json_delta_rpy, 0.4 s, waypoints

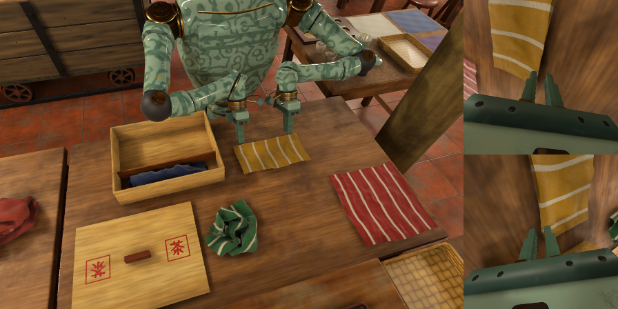R 377 -44 28, 45 -1 -89, 89 0 45, 16. L 379 150 29, 44 -1 -90, -90 0 -44, 16. Base. Camera 1003 -285 813, -57 19 -80, 28 96 3

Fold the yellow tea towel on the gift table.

{"right": {"position": {"x": 4.0, "y": 3.3, "z": 36.4}, "rotation": {"roll": 2.3, "pitch": 9.7, "yaw": -8.4}}, "left": {"position": {"x": 3.6, "y": 12.2, "z": 36.0}, "rotation": {"roll": -2.3, "pitch": 9.8, "yaw": 7.4}}}
